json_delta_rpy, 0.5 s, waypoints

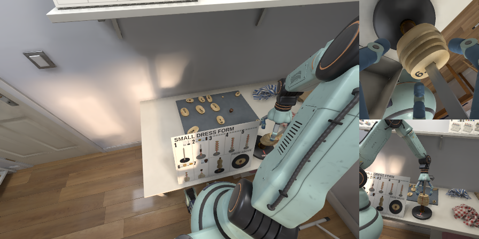R 228 -357 165, -35 -10 -93, -90 -22 37, 87, tips 0 -51 147, 45 26 147, -45 26 147. Base. Camera 42 194 725, 55 -13 -82, -22 -97 0

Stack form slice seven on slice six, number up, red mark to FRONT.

{"arm": {"position": {"x": 69.4, "y": 26.7, "z": 18.8}, "rotation": {"roll": 0.9, "pitch": -3.4, "yaw": 5.6}, "grip": 0.57, "thumb": {"thumb_x": 0.0, "thumb_y": 4.0, "thumb_z": 0.0}, "index": {"index_x": -5.0, "index_y": -3.0, "index_z": 0.0}, "middle": {"middle_x": 5.0, "middle_y": -3.0, "middle_z": 0.0}}, "base": {"forward": 0.0, "left": -0.1, "turn_left": 0.0}}
